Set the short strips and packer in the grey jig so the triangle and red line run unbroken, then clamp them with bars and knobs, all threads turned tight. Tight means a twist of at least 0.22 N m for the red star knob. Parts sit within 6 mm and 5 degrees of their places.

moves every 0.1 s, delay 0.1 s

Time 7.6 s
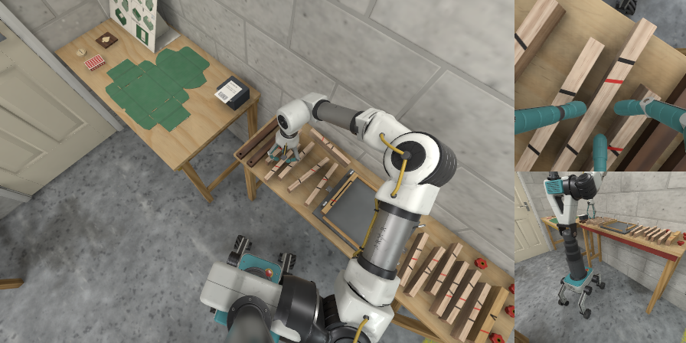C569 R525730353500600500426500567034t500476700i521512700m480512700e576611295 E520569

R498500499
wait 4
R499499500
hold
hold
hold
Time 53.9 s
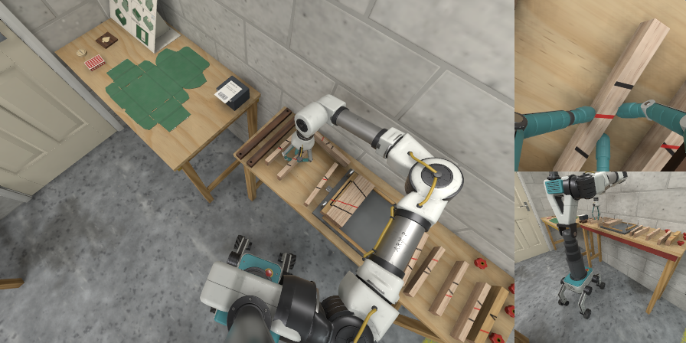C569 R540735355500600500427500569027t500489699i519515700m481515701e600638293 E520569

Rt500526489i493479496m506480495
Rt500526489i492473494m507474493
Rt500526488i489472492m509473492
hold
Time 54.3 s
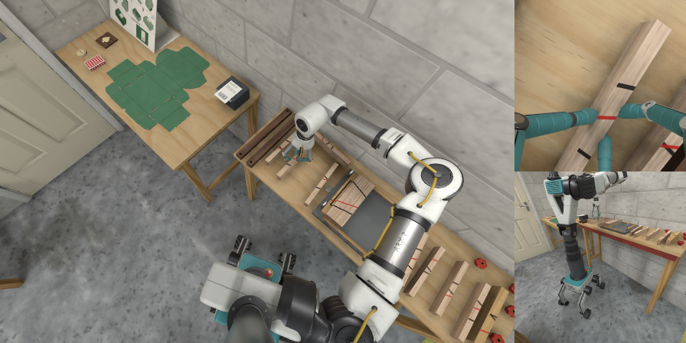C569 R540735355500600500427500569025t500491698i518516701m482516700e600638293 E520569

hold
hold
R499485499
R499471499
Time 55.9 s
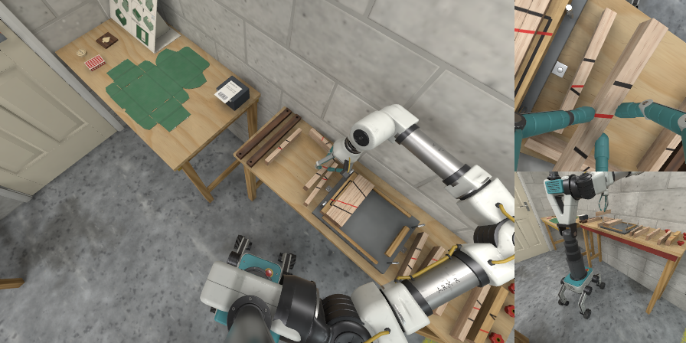C569 R566709330486599510429483568025t500488699i518513700m482513699e632634249 E520569

R549499453505500507500
R549499453504500507500
R549500454504500507500
R549500454504500507500
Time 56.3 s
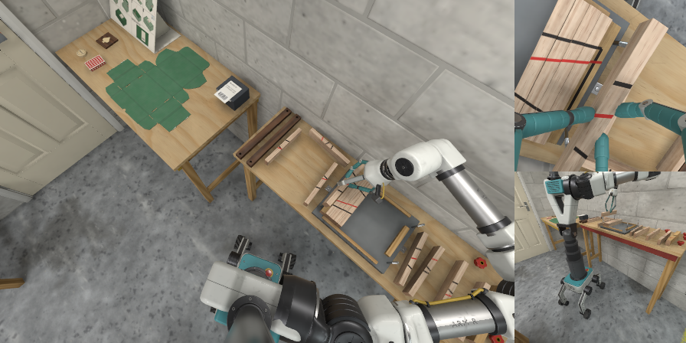C569 R583709315477596516431472567025t500488699i518513700m482512699e639645220 E520569

R548502455504501507500
R544506457504500507500
R532519467503500505500
R518530480502500503500
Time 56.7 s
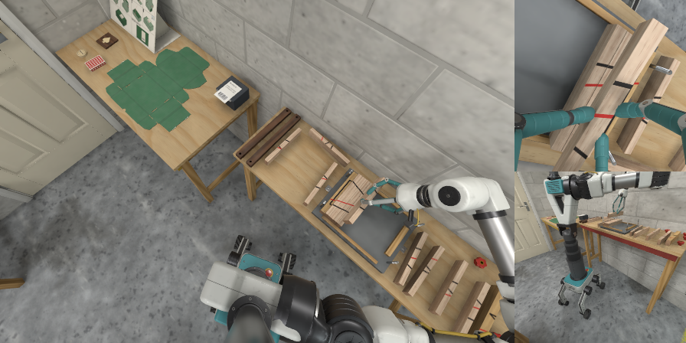C569 R599710300468592522434462565025t500488699i518513700m482512699e637656196 E520569

R505534492
R498531499
R496519501500500500500
hold
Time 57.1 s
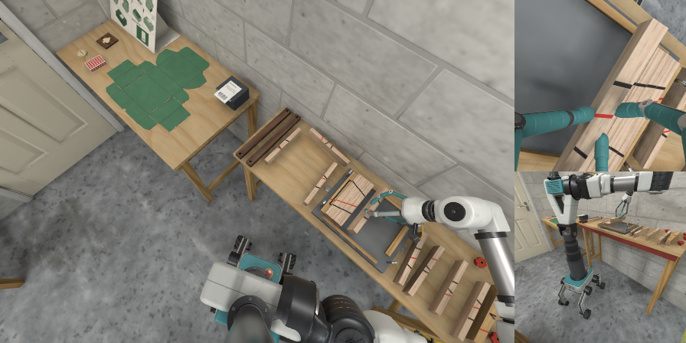C569 R602721297466591523435460565025t500488699i518512700m482512699e636658192 E520569

R498501500
hold
hold
R498506502499500501500
R496512503499499501500
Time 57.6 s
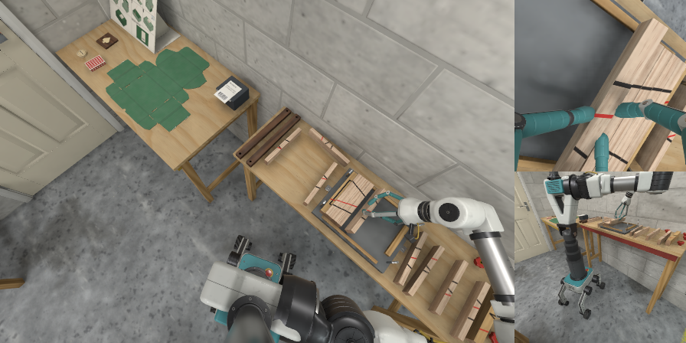C569 R601723297466591523435460565025t500488699i518512700m482512699e636658192 E520569

R497514504
R498510504
R500505503
R500501503
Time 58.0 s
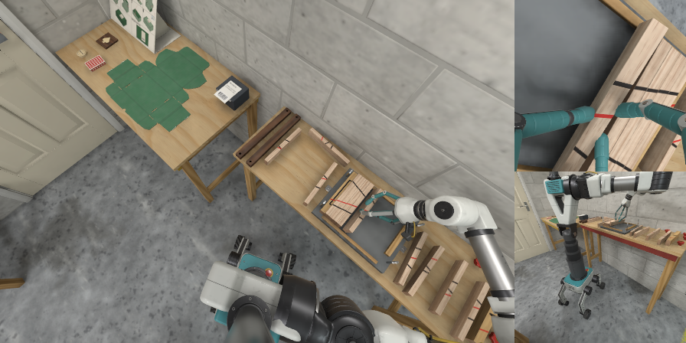C569 R601728299465591521435460565025t500488699i518512700m482512699e637658195 E520569

R499501502501500499500
R498501500502500498500
R497503498504500497500
R496503497504500497500
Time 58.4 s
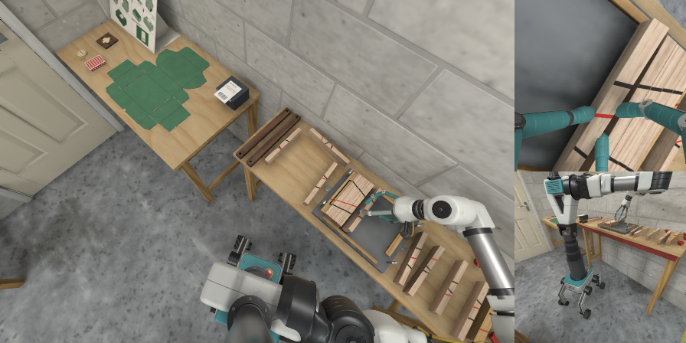C569 R601729299466591523434460564024t500488699i518513700m482512699e637658194 E520569

R495503498503500497500
R494502500502500498500
R495501501
R496500501
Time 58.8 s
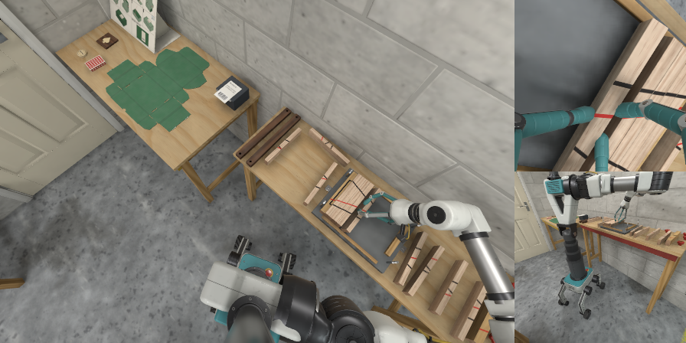C569 R600730299469592526433460563025t500488699i518512700m482512699e636659193 E520569

hold
hold
R498499500
hold
hold
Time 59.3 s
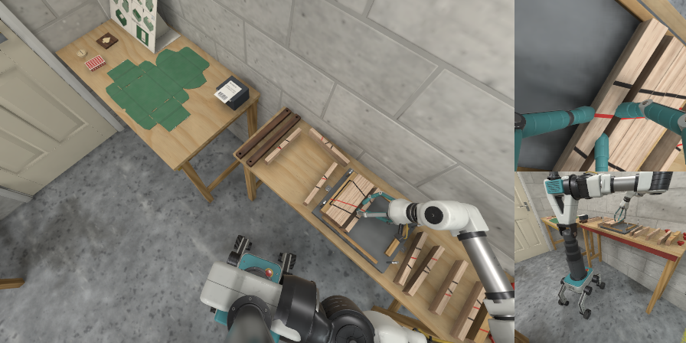C569 R599731300469592526433460563025t500488699i518512700m482512699e637659193 E520569

hold
Rt500523491i499498500m501498500
Rt500508497i500499500m500499500
Rt500499500i500499500m500499500
R499497499t500496501i501497499m499497499
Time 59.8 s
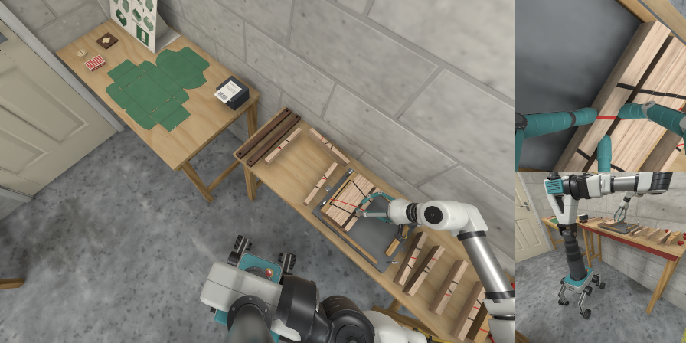C569 R599731300469592526433460563027t500489698i518516701m481516700e636659193 E520569

Rt500497500i502498499m498498499
R498496499t500498500i503500500m497500500
R498493500t500497500i504501500m496501500
R498489500t500497500
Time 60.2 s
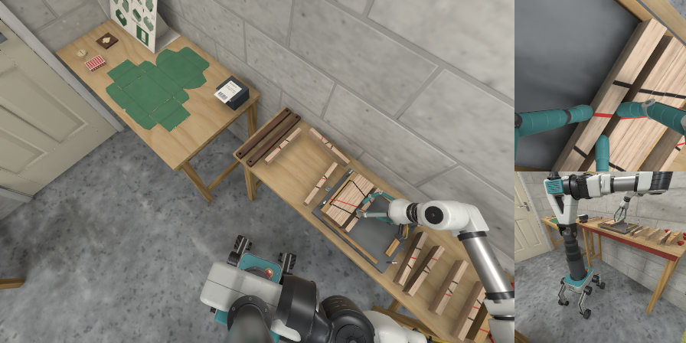C569 R599731300469592526433460563031t500484699i520515700m479514699e636659193 E520569

R500481498t500496500i501500500m499500500
R504474494499500499500t500495500i499498500m501499500
R513471485498499497500i498497499m502498500
R523472475496498494500m502497500e494505482
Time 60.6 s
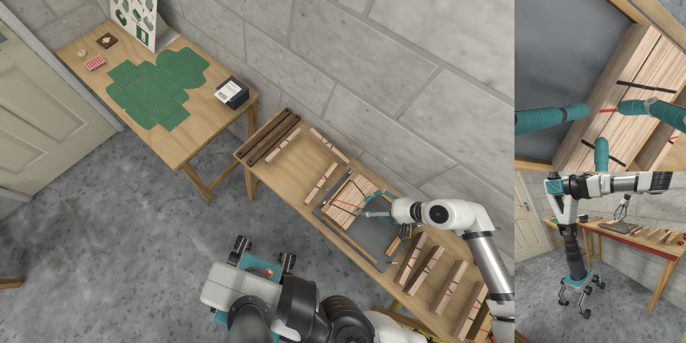C569 R600725299469592526433460563037t500479699i522515700m477515699e636658193 E520569

R531481466495498492500e492509478
R536489460493497491500i499499500e491511477
R538495458492497490500e490512477
R538497457492497489500
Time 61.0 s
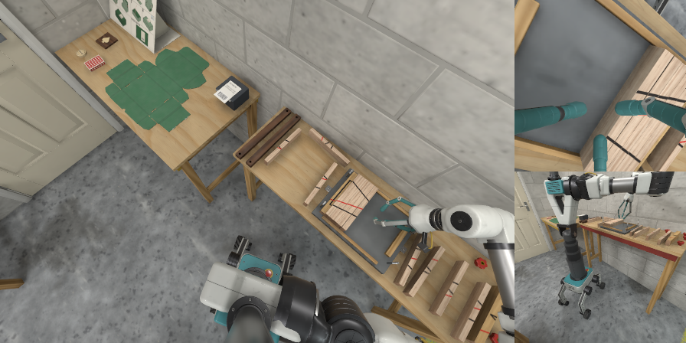C569 R612717286478596519428471563034t500477699i521512699m479512699e633661183 E520569

R538498457492497489500
R538499457491497489500
R538500458491497489500
R536503460491497490500e491508483
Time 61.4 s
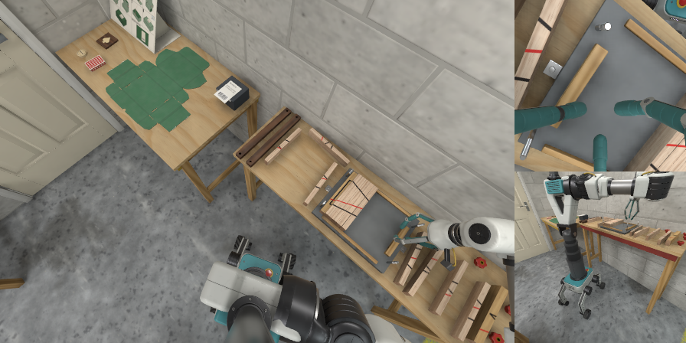C569 R625718273488599511423484562034t500477699i520512699m479512699e631664178 E520569

R530514466493498492500e490510483
R522525474494498494500e491510484
R513530484
R505528492498499497500
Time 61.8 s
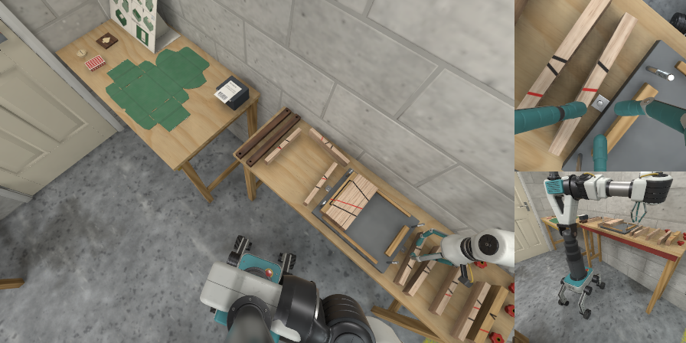C569 R638724259498600501421498561034t500477699i520512699m479512699e627668171 E520569

R501518498
hold
hold
hold
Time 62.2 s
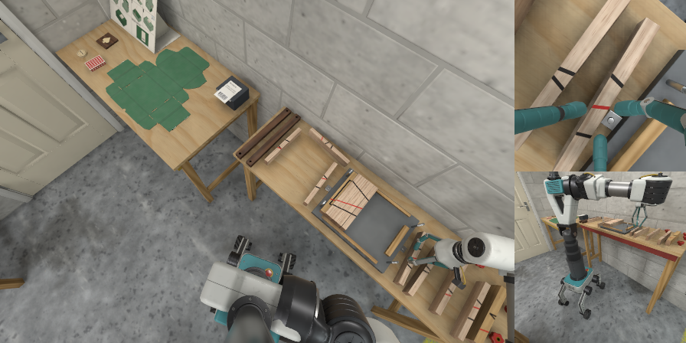C569 R639730258500600500420500560034t500477699i520512699m479512699e626668170 E520569

R497503499
R496508498
R496512498
R497512498
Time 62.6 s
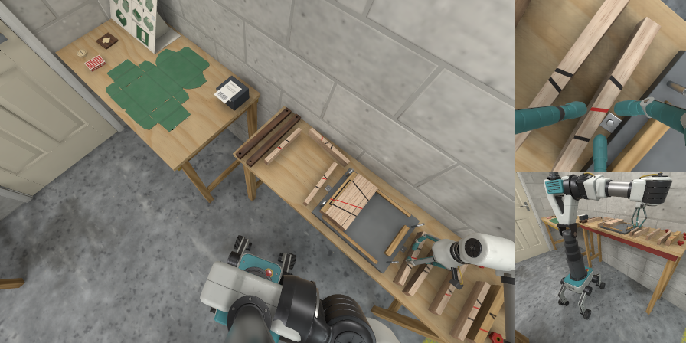C569 R639733258500600500420500560034t500477699i520512699m479512699e626668170 E520569

R498508499
hold
hold
hold
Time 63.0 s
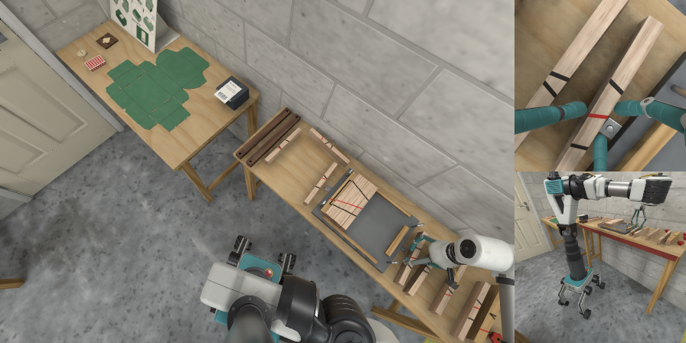C569 R638736257500600500420500560034t500477699i520512699m479512699e626668169 E520569

Rt500512500i497498500m504498500
Rt500518498
Rt500518497
Rt500521494i497496500m503496500
Rt500523492i496491499m504491499
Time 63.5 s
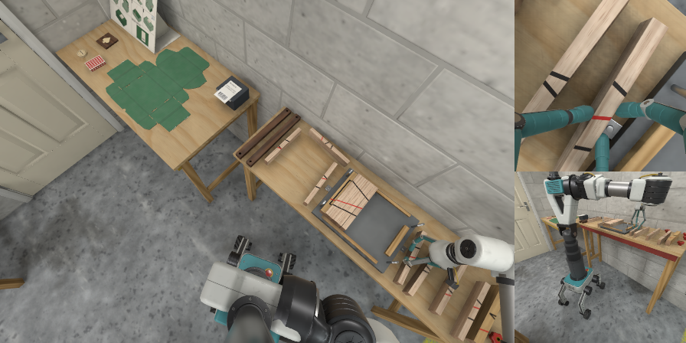C569 R638735258500600500420500560027t500487699i519514700m481514700e626668169 E520569

Rt500525490i494486498m505486498
Rt500526488i493479496m507479495
Ri492474494m508474494
Ri489472492m510472492
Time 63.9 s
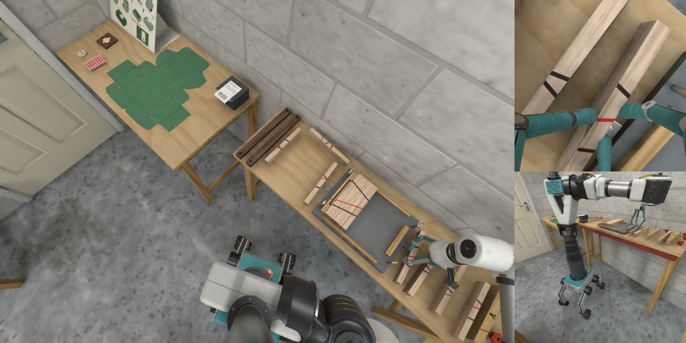C569 R638735258500600500420500560026t500491698i519516701m481516701e626668170 E520569

hold
hold
hold
R499486500
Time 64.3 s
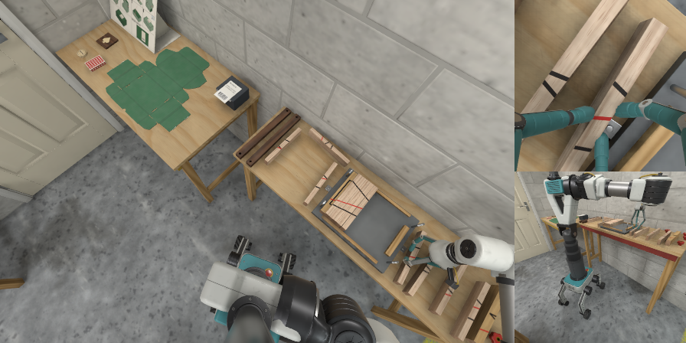C569 R638735258500600500420500560024t500487699i518512700m482512700e626668169 E520569

R499471500
R499456500e502500503
R498448500e504500506
R496445502500495500500e506499509
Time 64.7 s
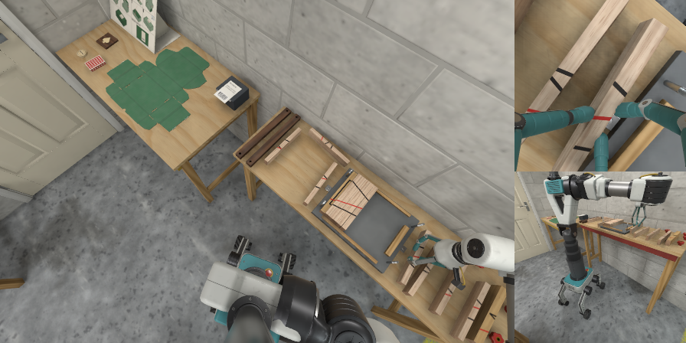C569 R638728258500600500420500560025t500487699i518512700m482512700e626667170 E520569

R494448504501488501500
R490461509502475501500
R486477513503464501500
R483490516504457501500
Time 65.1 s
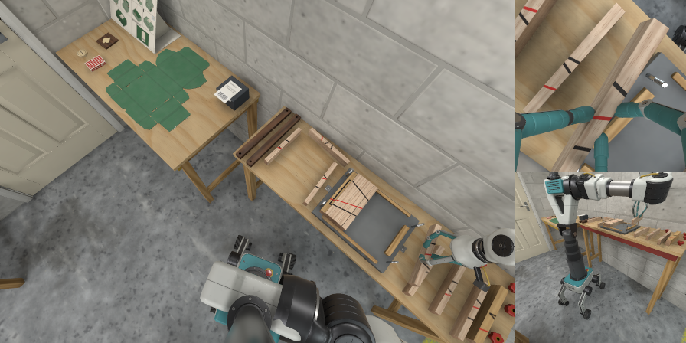C569 R637711259499600502413498549025t500487699i518512700m482512700e629666174 E520569

R483496517505454501500
R483498517506454501500e502501505
R483499517507454500500
R482499517507454499500
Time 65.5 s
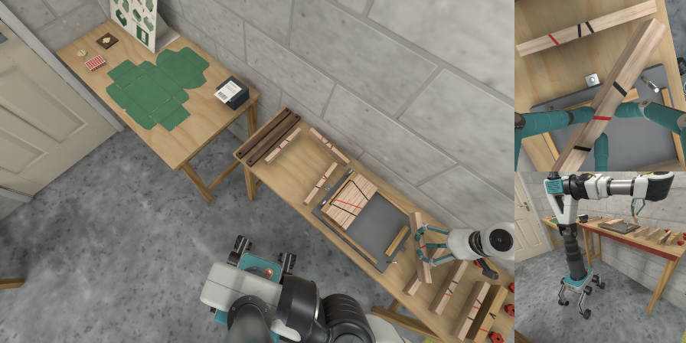C569 R631709265496600506400496497025t500487699i518512700m482512700e630664177 E520569

R482499517507453499500
R482498517508453498500
R483498517509454498500
R483498516509454497500e501501504
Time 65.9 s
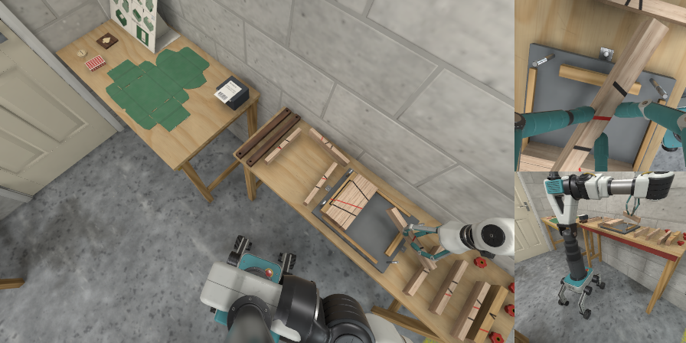C569 R625709273492599512422501438025t500487699i518512700m482512700e631663180 E520569

R483498516509454496500e502501505
R482499517510454495500e502500505
R482499517510455495500e502498505
R482499517511455494500e501499504
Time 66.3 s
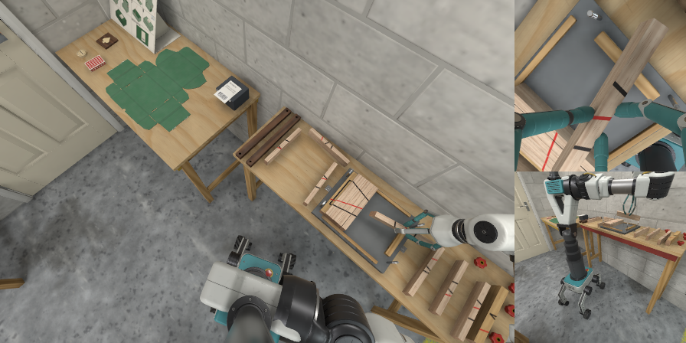C569 R619708279488598517467512406025t500487699i518512700m482512700e632662182 E520569

R483498517511455494500
R483498517511455493500
R482499517512455493500
R482501517512455492500
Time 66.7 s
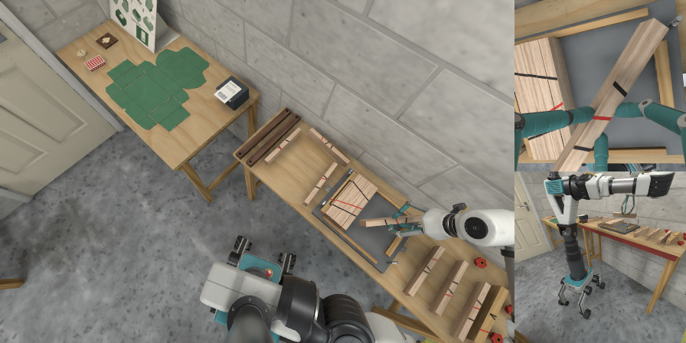C569 R614708285485597521515524404025t500487699i518512700m482512700e633661184 E520569

R482506517512457492500
R484517515510466493500
R487530513507476495500
R491534508504487497500
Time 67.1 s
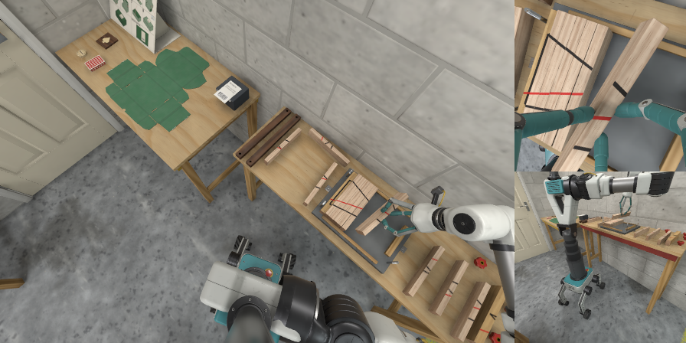C569 R608711291482595526562532428025t500487699i518512700m482512700e634659187 E520569

R494531505
R496519502
hold
hold
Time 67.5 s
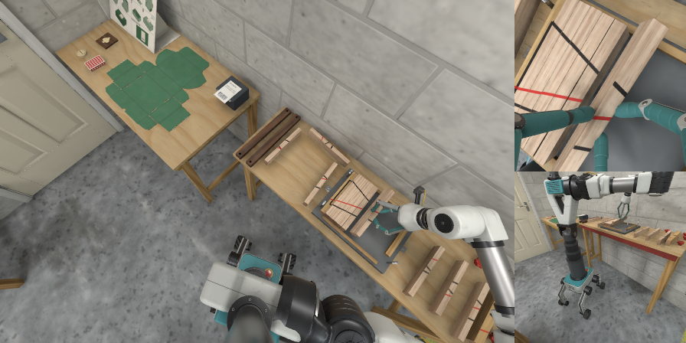C569 R605722294481594527571532437025t500487699i518512700m482512700e635660187 E520569

hold
R496505501
R494511502500499499500
R493513501
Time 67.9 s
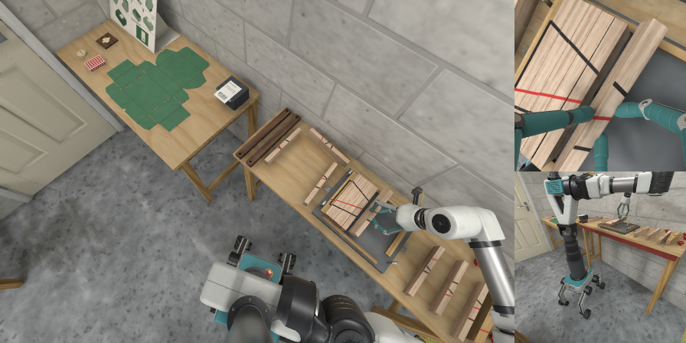C569 R605724294481594527571532437025t500487699i518512700m482512700e635660187 E520569

R494510500
R495505498
R495502498
R497501499500500501500
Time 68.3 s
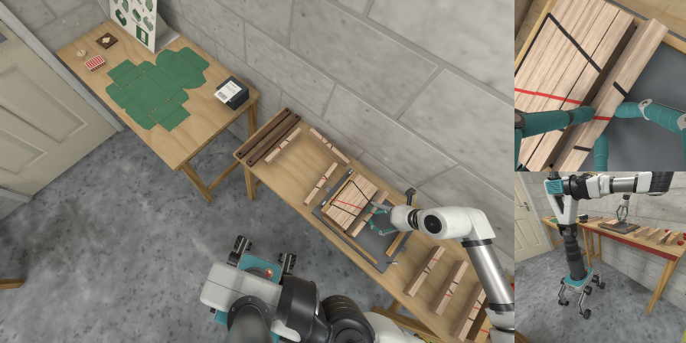C569 R603728294482595527571531437025t500487699i518512700m482512700e635659188 E520569

R498502500498500502500
R500503502497500503500
R501503503496500504500
R500503503
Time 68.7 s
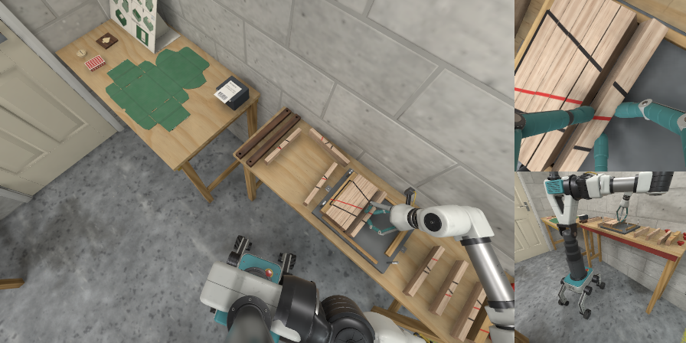C569 R603729295479595525571532437025t500487699i518512700m482512700e635659189 E520569

R498502503
R497500503
R497499502500500500500
R498499501
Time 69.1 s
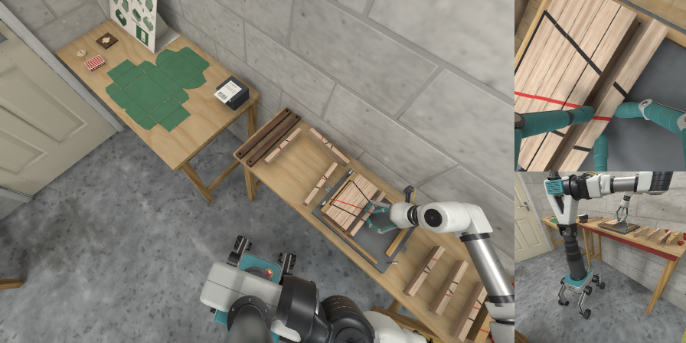C569 R603730296477595523570532436024t500487699i518512700m482512700e636659192 E520569

R498500500
hold
hold
hold
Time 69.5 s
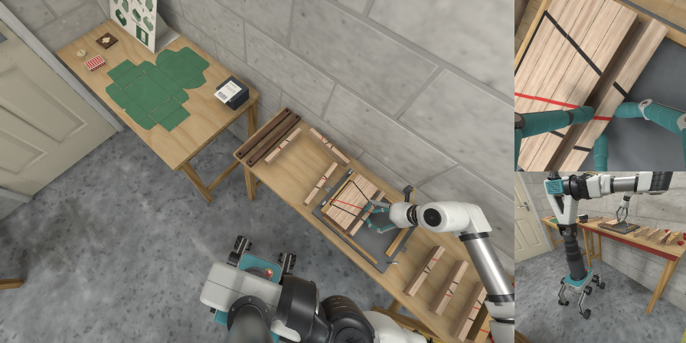C569 R603730296477595523570532436024t500487699i518512700m482512700e636658192 E520569

Rt500522492i500498500m501499500
Rt500508498i500499500
Rt500499500i500499500m500499500
R499497499t500495500i501496499m499496499
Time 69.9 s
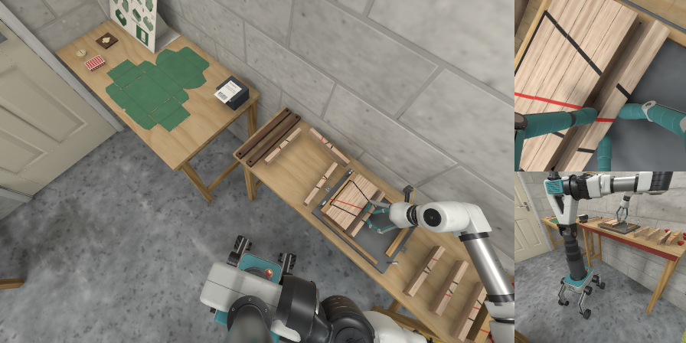C569 R603730296477595523570532436028t500488699i519516701m481516701e636658192 E520569

Rt500496500i501498499m498497499
R499495499t500498500i502500500m497499500
R499493500t500494500i504501500m495501500
R498489500t500492501i503500500
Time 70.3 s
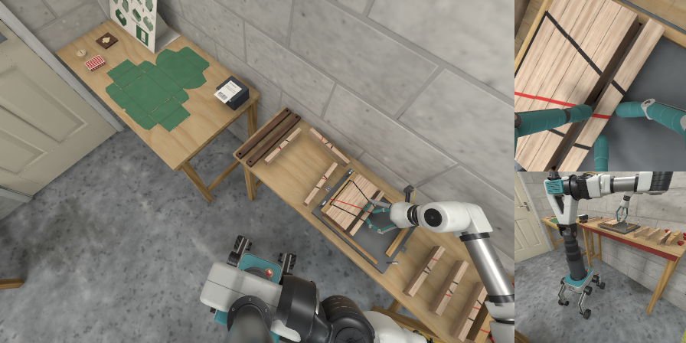C569 R603730296477595523570532436032t500483699i520514700m479514700e636658192 E520569

R501481498t500494500i501498499m499500499
R505472493499500500500t500498500i498498499m502498499
R517470481498500499500i498498500m503498500
R528474469497500497500i499499500
